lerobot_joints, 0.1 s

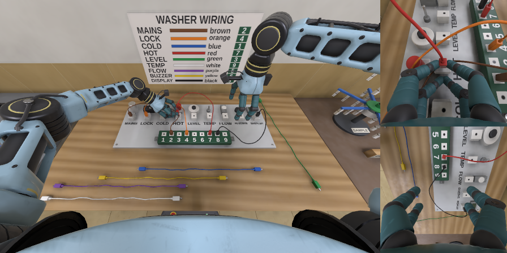R joints 122 46 -112 106 112 -86 55, 454 -180 232, 0 1 -100, 100 0 0, 85, tips 19 -51 131, 19 51 131, -19 51 131, -19 -51 131. L joints 83 32 -106 63 139 -54 9, 576 82 56, 0 -68 -74, -100 1 0, 7, tips 19 11 130, 19 -13 130, -19 -5 132, -19 4 132. Torso joints 670. Base. Camera 128 -1 560, 58 0 -81, -1 -100 0
{"right_j1.pos": 122.1, "right_j2.pos": 45.9, "right_j3.pos": -111.5, "right_j4.pos": 105.7, "right_j5.pos": 111.7, "right_j6.pos": -86.4, "right_j7.pos": 55.1, "right_grip.pos": 76, "right_thumb_x.pos": 18.8, "right_thumb_y.pos": -50.5, "right_thumb_z.pos": 131.0, "right_index_x.pos": 18.6, "right_index_y.pos": 50.5, "right_index_z.pos": 131.0, "right_middle_x.pos": -18.6, "right_middle_y.pos": 51.1, "right_middle_z.pos": 131.3, "right_ring_x.pos": -18.6, "right_ring_y.pos": -50.8, "right_ring_z.pos": 131.1, "left_j1.pos": 83.5, "left_j2.pos": 31.9, "left_j3.pos": -106.2, "left_j4.pos": 63.4, "left_j5.pos": 139.3, "left_j6.pos": -54.1, "left_j7.pos": 8.8, "left_grip.pos": 6, "left_thumb_x.pos": 18.9, "left_thumb_y.pos": 10.6, "left_thumb_z.pos": 130.1, "left_index_x.pos": 18.6, "left_index_y.pos": -12.8, "left_index_z.pos": 130.3, "left_middle_x.pos": -18.6, "left_middle_y.pos": -5.3, "left_middle_z.pos": 131.6, "left_ring_x.pos": -18.6, "left_ring_y.pos": 4.0, "left_ring_z.pos": 131.9, "t1.pos": 670.0, "forward.pos": 0.0, "left.pos": 0.0, "turn_left.pos": 0.0}

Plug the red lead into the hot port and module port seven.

{"right_j1.pos": 122.0, "right_j2.pos": 45.8, "right_j3.pos": -111.6, "right_j4.pos": 105.5, "right_j5.pos": 111.6, "right_j6.pos": -86.3, "right_j7.pos": 55.0, "right_grip.pos": 76, "right_thumb_x.pos": 18.8, "right_thumb_y.pos": -51.4, "right_thumb_z.pos": 130.4, "right_index_x.pos": 18.6, "right_index_y.pos": 50.7, "right_index_z.pos": 131.4, "right_middle_x.pos": -18.6, "right_middle_y.pos": 50.7, "right_middle_z.pos": 131.4, "right_ring_x.pos": -18.6, "right_ring_y.pos": -50.2, "right_ring_z.pos": 131.2, "left_j1.pos": 84.2, "left_j2.pos": 32.0, "left_j3.pos": -106.9, "left_j4.pos": 63.7, "left_j5.pos": 140.0, "left_j6.pos": -54.3, "left_j7.pos": 8.8, "left_grip.pos": 0, "left_thumb_x.pos": 18.9, "left_thumb_y.pos": -12.3, "left_thumb_z.pos": 117.2, "left_index_x.pos": 18.6, "left_index_y.pos": 20.9, "left_index_z.pos": 108.5, "left_middle_x.pos": -18.6, "left_middle_y.pos": 30.5, "left_middle_z.pos": 103.7, "left_ring_x.pos": -18.6, "left_ring_y.pos": -31.9, "left_ring_z.pos": 102.9, "t1.pos": 670.4, "forward.pos": 0.0, "left.pos": -0.1, "turn_left.pos": 0.0}
